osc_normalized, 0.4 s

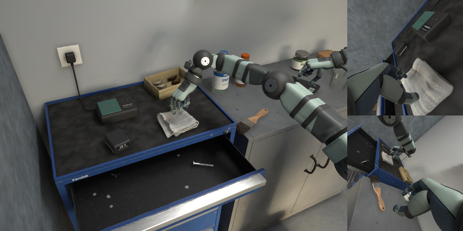R 437 -38 268, 22 22 -95, 67 67 32, 18, tips 13 18 104, 13 61 106, 5 37 63, -8 34 55. L 611 417 199, 0 -5 -100, 11 -99 5, 29, tips 13 -10 105, 13 -68 106, 5 -37 62, -8 -34 56. Camera -87 864 806, 68 -41 -61, -51 -86 0

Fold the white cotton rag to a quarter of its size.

[0.000, 0.000, 0.000, 0.000, 0.000, 0.000, 0.55, 0.000, 0.000, 0.000, 0.000, 0.000, 0.000, 0.000, 0.000, 0.000, 0.000, 0.000, 0.000, -0.100, 0.178, -0.056, 0.212, 0.010, -0.050, 0.51, 0.001, -0.035, 0.000, 0.000, 0.043, 0.000, 0.000, 0.000, 0.000, 0.000, 0.000, 0.000]
